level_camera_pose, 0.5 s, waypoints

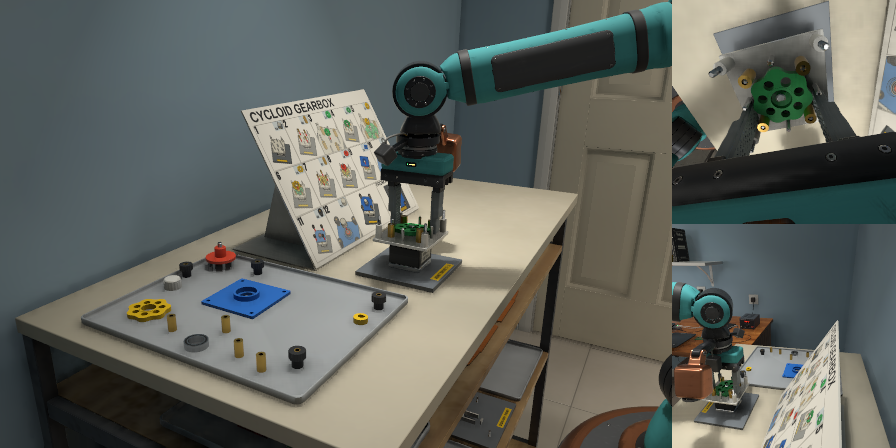R 133 316 937, 0 100 0, -86 0 51, 61. Base. Camera 399, 0 32 95, 100 0 0
R533579484500600500414500551061 B500500500

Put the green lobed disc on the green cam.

R533580484500600500414500551069
